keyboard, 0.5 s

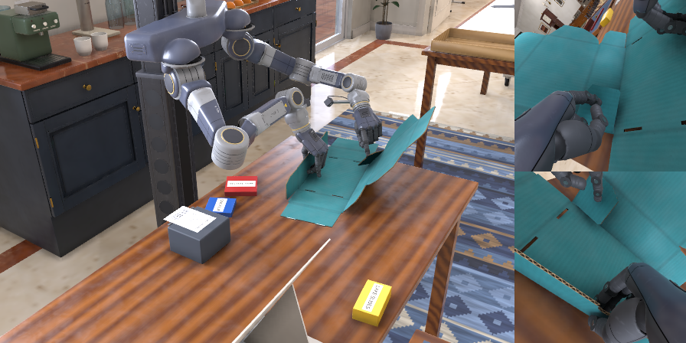R 152 810 1519, -18 98 9, 89 20 -40, 0, tips 15 36 123, 21 49 124, 4 50 124, -12 49 120, -28 87 110. L 347 795 1608, 18 96 -21, -7 23 97, 0, tips 33 -78 94, 29 -110 121, 5 -40 64, -10 -37 59, -22 -37 55. Base. Camera 1596, -1 48 88, 100 3 0

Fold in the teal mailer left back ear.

L> a1 r38 w32 i2 e3 j3 index 0 -1 0
